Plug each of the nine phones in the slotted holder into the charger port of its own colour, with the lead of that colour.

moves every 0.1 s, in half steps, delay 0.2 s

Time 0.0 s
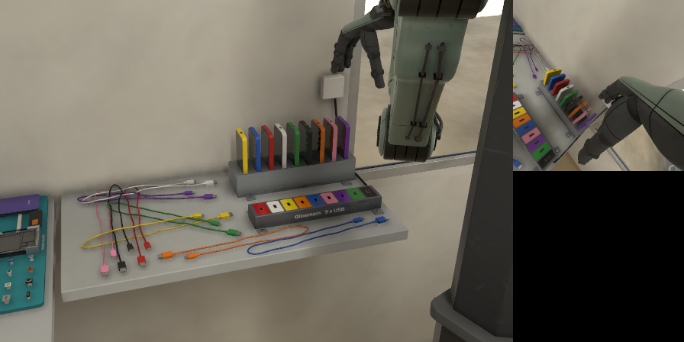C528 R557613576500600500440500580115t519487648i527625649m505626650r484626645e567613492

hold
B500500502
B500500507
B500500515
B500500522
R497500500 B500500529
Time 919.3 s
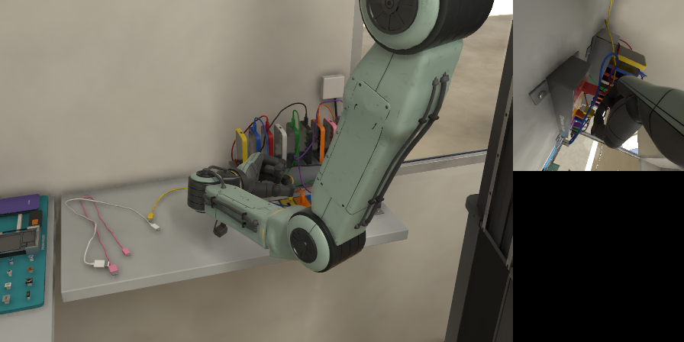C528 R520669545595527518482497598000t523548629i525563631m508555574r486552566e527632441

R497508500491484498500
R499508499t502516490
R500508500t502515491
R499508501
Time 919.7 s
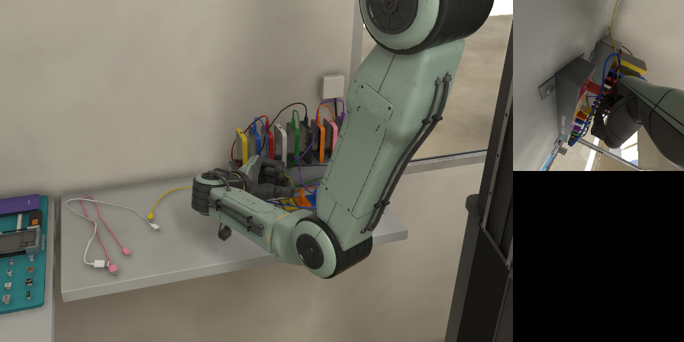C528 R520671545593526525474502597000t523548629i525563631m508554575r486552567e529634438

R499508501
R499510499t502518489i504483488
R499510499t503521486i505480485
R499508499t503524484i505477483
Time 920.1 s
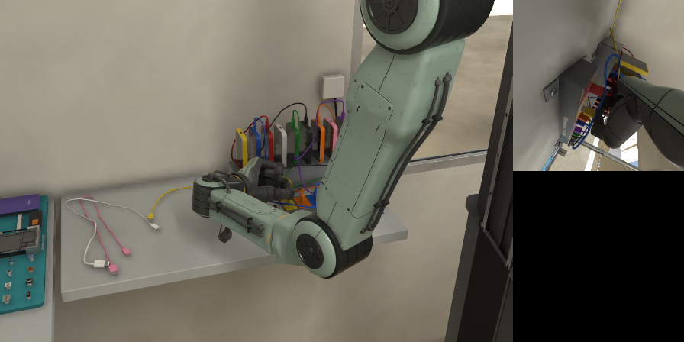C528 R520672546593526525474501597000t523548629i525563631m508554575r486552567e529633438

Rt504526481i506475480
Rt505529479i507473478
Rt505530477i507472476
hold
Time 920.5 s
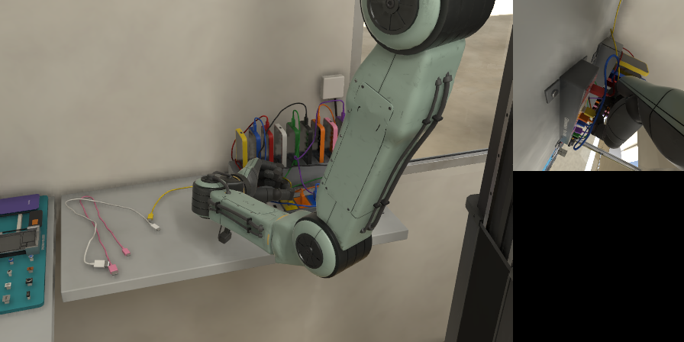C528 R519672546593526525474501597000t523548629i525562631m508554575r486552567e529633438

hold
R499514499
R499520499
R500524497
R501526499
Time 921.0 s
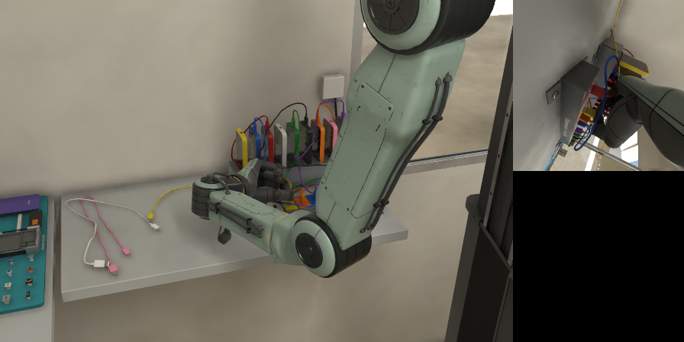C528 R519673546593526525474501597000t523549629i525563631m508554575r486552567e529633439

hold
hold
R503518500
hold
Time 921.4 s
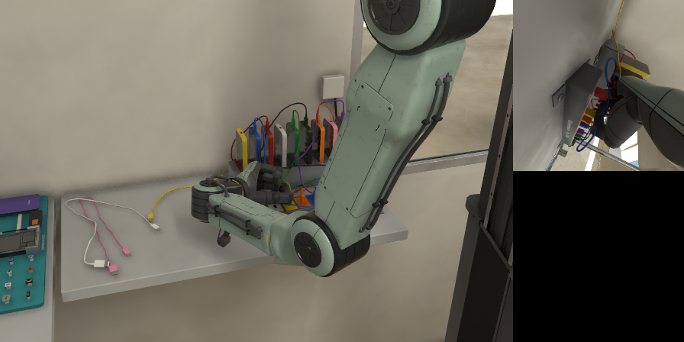C528 R519674545593527525474501596000t523549629i525563631m508554575r486552567e528633439

hold
R503508500t504526481i506476480m500500502r500499502
R500502500500500500500t501510492i502492491m500499506r500498505
R500500500t500489498i499513498m500498511r500498507
R500500500t499480500i497521500m500499507r500496509
R500498500t500477501i497523501r500498508
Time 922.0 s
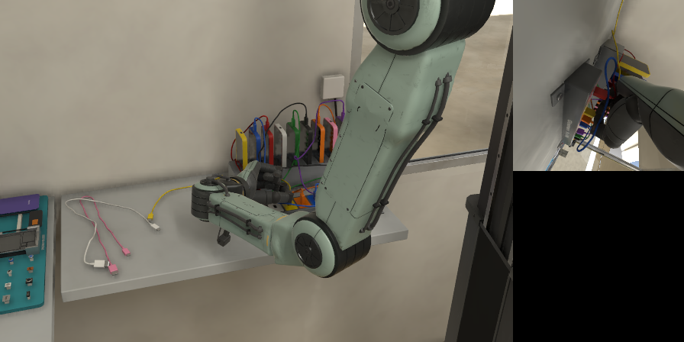C528 R519674545593527525474501596000t523549629i525563631m508554577r486551569e529633438

R500494500t499486501i498513501m500500503r500499506
R499494499t500496500i500503500m500500505
R497494500
R493494499t501505499i501495499m500500501r500500499
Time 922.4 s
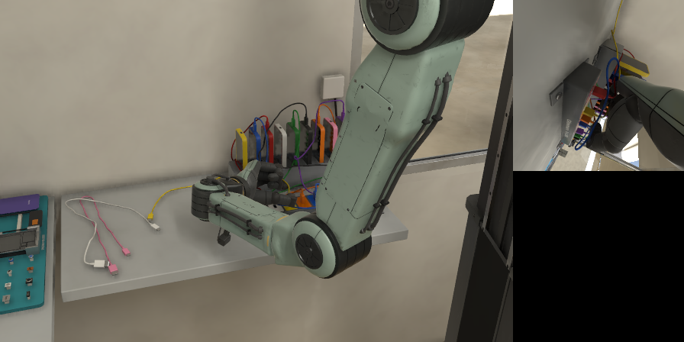C528 R519673545593527525474501596022t522527629i522585630m508552585r486548579e529633438

R489492498t501509498i501491497m500500496r500500496
R483490495t500500501i500501500m500500501r501500500
R477486493t499497501i499504501r500500501
R471480490i499506502
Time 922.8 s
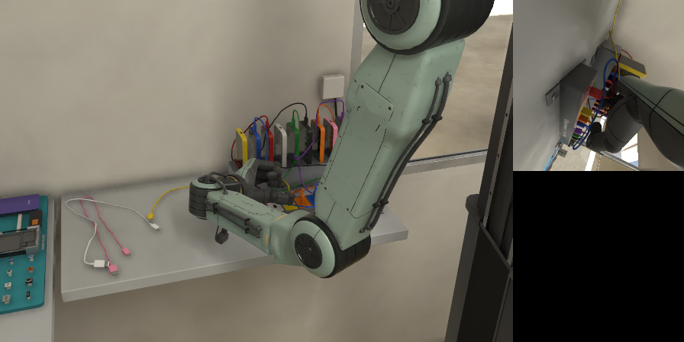C528 R518672545593527525474501596016t523531628i523581629m508552588r486548578e528633438

R467476489t500498500
R460470488495496503500
R451464489491492508500i500499500
R444460488484488512500
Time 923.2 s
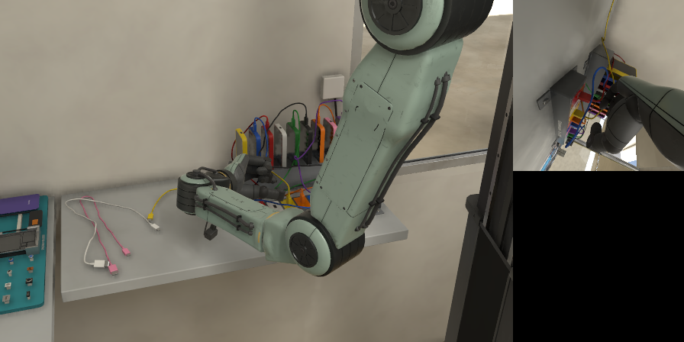C528 R511668543593527525473501596020t522529629i522585630m508552590r486548579e526633439

R440460487478482518500
R434462490470476524500
R430464494465470528500
R426466501462468531500
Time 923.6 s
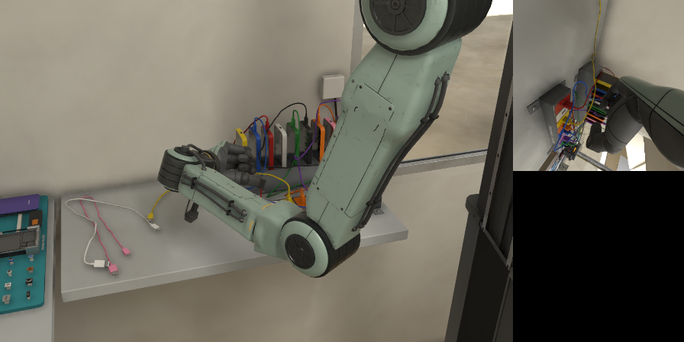C528 R499660541587539531463509593020t522529629i523584630m508552590r486548579e524633438

R425470506462468533500
R425474509461468535500
R424478510459468534500
R423482514461466532500
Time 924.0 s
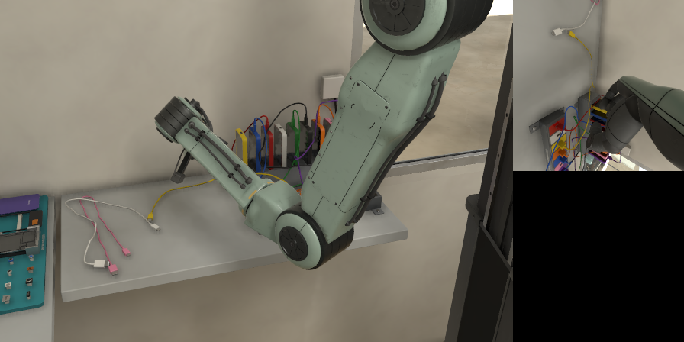C528 R481654540567565535439522576020t522529629i523584630m508552590r486548579e522631442

R425484519459466534500
R425486521459468534500
R425488524459468534500
R432492525464470532500
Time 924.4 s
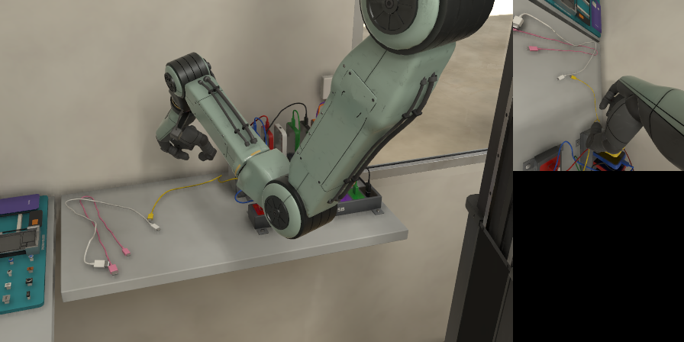C528 R463650543540588526417524550020t522529629i523584630m508552590r486548579e516624455

R442496526468476527500
R449498524470478524500
R454500521474480523500
R460500521479482521500
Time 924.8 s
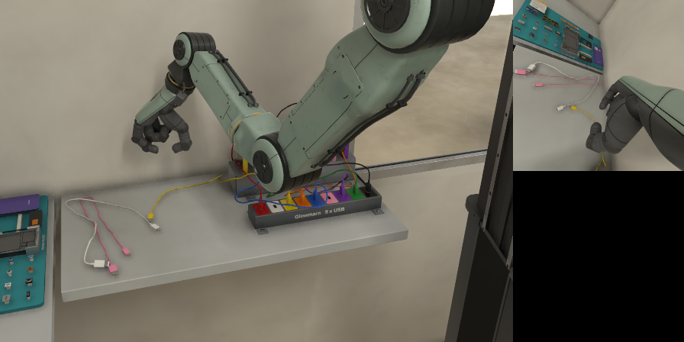C528 R446649547516598507404514524020t522529629i523584630m508552590r486548579e512613472

R470502516483488517500
R479502511487492512500
R490502505492496506500
hold
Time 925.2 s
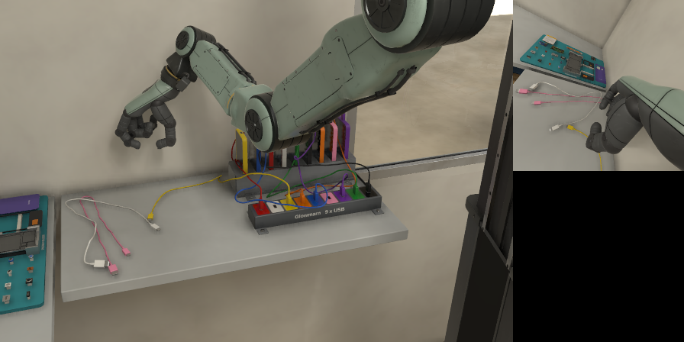C528 R436648550502600491400503509020t522529629i523584630m508552590r486548579e509601484

hold
hold
hold
R500504500
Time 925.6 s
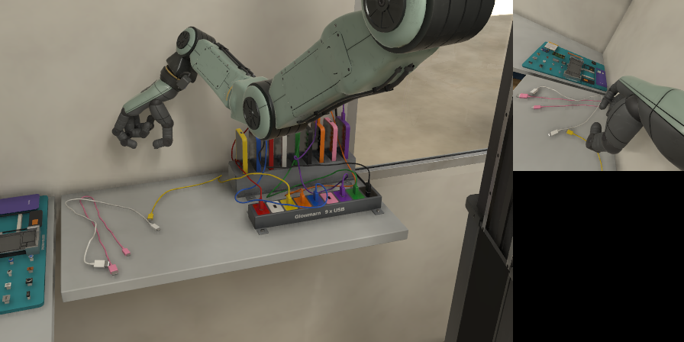C528 R435649551499599488400500507020t522529629i523584630m508552590r486548579e508598486

R500516500e500516500
R500530500e500532500
R500540500e500542500
R500548500e500544500
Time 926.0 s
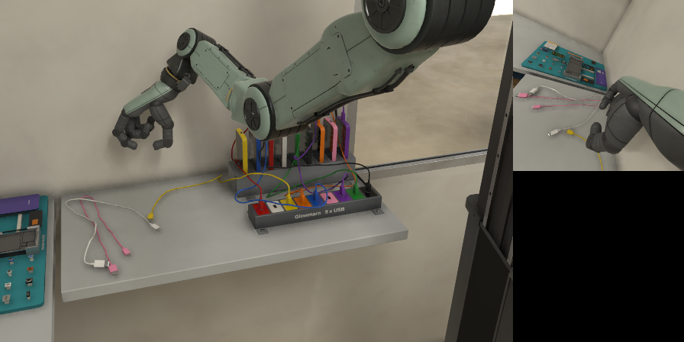C528 R435650551499599488400500507020t522529629i523584630m508552590r486548579e508599486

R500554500e501544499
R500548500e500542500
R500538500e500542500
R500540500e501542499
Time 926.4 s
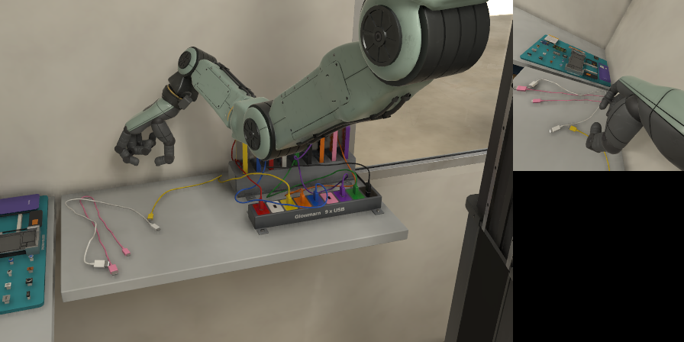C528 R435661551499599488400500507020t522529629i523584630m508552590r486548579e508609486

R500540500e501542499
R500540500e500542500
R500542500e500542500
R500540500e500542500
